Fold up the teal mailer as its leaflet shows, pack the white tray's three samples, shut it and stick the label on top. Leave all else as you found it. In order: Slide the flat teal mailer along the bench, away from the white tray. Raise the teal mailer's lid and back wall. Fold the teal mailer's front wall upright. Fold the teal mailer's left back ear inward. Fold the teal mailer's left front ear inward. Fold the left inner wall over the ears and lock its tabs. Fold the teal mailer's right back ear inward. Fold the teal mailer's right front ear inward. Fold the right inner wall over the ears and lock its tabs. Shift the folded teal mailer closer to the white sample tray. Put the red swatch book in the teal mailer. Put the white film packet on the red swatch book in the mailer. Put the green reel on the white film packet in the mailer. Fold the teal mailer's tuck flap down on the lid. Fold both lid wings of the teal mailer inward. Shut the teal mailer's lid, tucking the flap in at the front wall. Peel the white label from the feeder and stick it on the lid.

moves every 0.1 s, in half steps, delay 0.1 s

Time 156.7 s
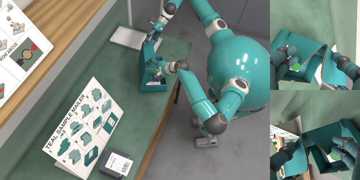C554 R509747509444565448534575557065t500458645i512540646m488539647e579718604 L511746458441565547462426555064t500541646i512460647m488461647e572716361

R498498495501492498500t500488500i500512500m500515500 L496498505501506498500t500514500i500488500m500486500
R494496489502490494500t500486500i500511500m500516500e491490490 L494494508500512496500t500515499m500484499e496494505
R492494488503494493500m500514499 L492494508496506494500t500508500m500486499e492486514
R495494491505502493500t500497500i500504500m500503500 L493496506494498493500m500495499
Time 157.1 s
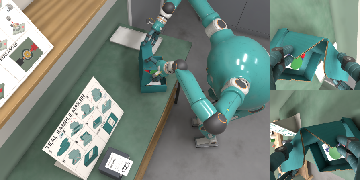C554 R509746507448567447533573560088t500447646i512550647m488553647e578718603 L510746459445567550463427557088t500554645i512450647m488448647e572716362

R493498495506506492500t500501500m500498500 L492498508493494491500t500499500i500498500m500501500
R490498493509508489500t500502500m500496500 L491498507492492488500t500499500m500504500
R491498492512506488500 L491500507490494487500
R491500490513504486500i500499500m500498500 L491500507489496485500
